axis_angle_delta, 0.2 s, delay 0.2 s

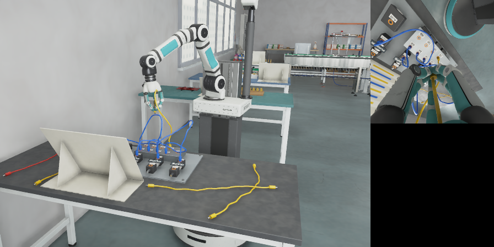R 566 -154 1089, -1 14 -99, -5 99 14, 9, tips 0 -11 146, 12 -4 147, 9 11 146, -8 10 146, -10 -3 146. Base. Camera 1984 716 1499, -86 -42 -29, -44 90 1

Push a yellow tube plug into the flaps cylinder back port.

position: 0.0 0.0 0.0; gripper: 0.0; thumb: 0.0 1.6 -1.0; index: -2.5 0.8 -1.8; middle: -1.4 -2.0 -1.6; ring: 1.6 -2.0 -1.7; little: 2.2 0.7 -1.6
base: 8.0 -3.0 -0.1
